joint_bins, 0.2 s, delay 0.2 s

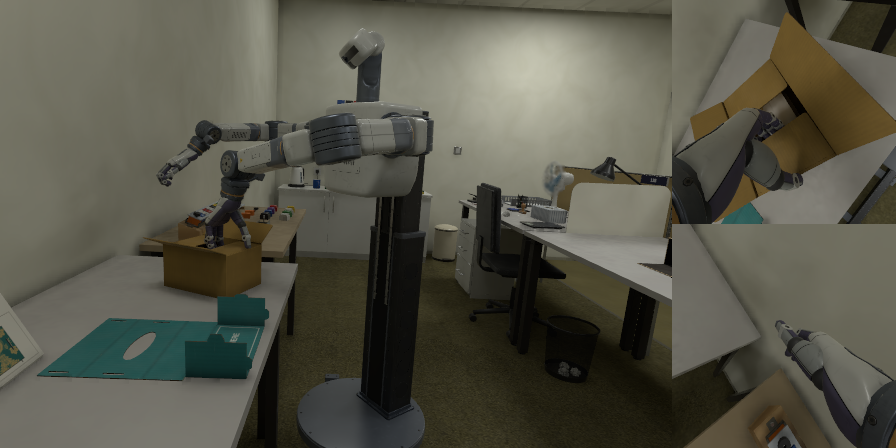R joints 74 95 -77 112 71 -54 32, 481 -491 222, 0 0 -100, 99 -14 0, 0, tips 64 96 80, 23 80 105, 5 85 111, -13 78 106, -31 68 91. L joints 87 20 -102 99 79 -64 21, 474 -5 112, -19 33 -93, -47 80 38, 70, tips 15 -4 125, 21 -89 125, 4 -90 125, -12 -90 121, -27 -89 109. Torso joints 727. Base. Camera 901 1038 394, -58 -80 -18, -81 58 5

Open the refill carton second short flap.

128 128 128 129 127 127 129 0 128 128 128 128 128 128 128 128 128 128 128 128 128 128 128 136 141 134 144 135 120 129 187 128 128 128 128 128 128 128 128 128 128 128 128 128 128 128 128 128 128 128
